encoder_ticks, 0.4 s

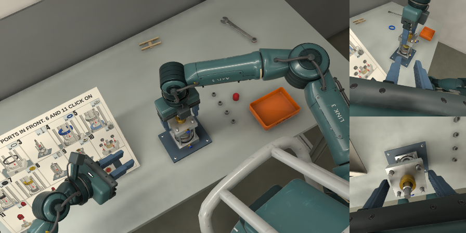R joints 103 13 -98 80 -77 87 65, 491 -11 141, 0 0 -100, 1 -100 0, 84. L joints 87 81 -80 121 -49 44 -44, 422 180 223, 30 -83 -47, -94 -34 0, 28. Torso joints 337. Base. Camera 43 138 1019, 46 -14 -88, -47 -88 -11
3219,2192,934,2954,1175,3039,2793,84,3034,2965,1133,3427,1492,2551,1543,28,337,0,0,2048

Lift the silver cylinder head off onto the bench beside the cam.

3206,2193,927,2961,1165,3024,2796,84,3034,2965,1133,3427,1492,2551,1543,28,337,0,0,2048
